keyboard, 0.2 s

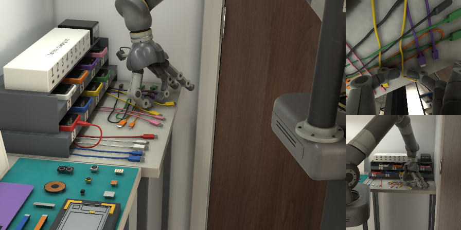R -27 558 1391, 21 97 -8, 65 -8 75, 14, tips 0 -20 158, 30 123 158, 0 18 160, -30 123 159. Base. Camera 1415, 2 39 92, 100 -4 0

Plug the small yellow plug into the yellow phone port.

> r3 x1
